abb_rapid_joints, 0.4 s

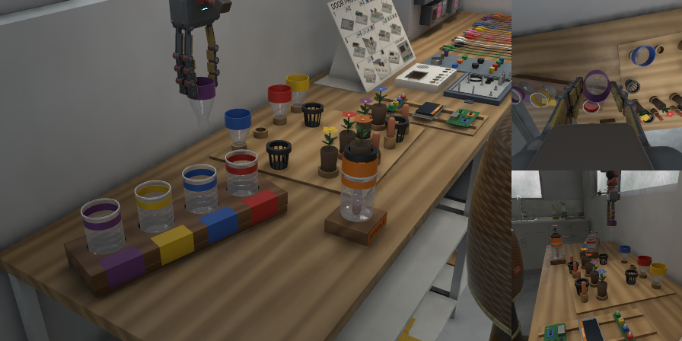R joints -31 38 18 64 0 60 18, 656 380 242, 0 0 -100, 22 -97 0, 56. Torso joints 295. Base. Camera -304 927 614, 72 -51 -47, -59 -81 -3
MoveAbsJ [-31.2,37.9,17.6,64.4,0.2,59.7,18.2], vmax, fine, tool0;
g_MoveTo 56.3;
Set_torso [295.2];
Set_base [0.0,0.0,0.0];

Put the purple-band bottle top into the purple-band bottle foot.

MoveAbsJ [-39.1,40.6,16.4,61.1,0.2,61.3,29.3], vmax, fine, tool0;
g_MoveTo 53.9;
Set_base [-0.1,0.1,0.0];
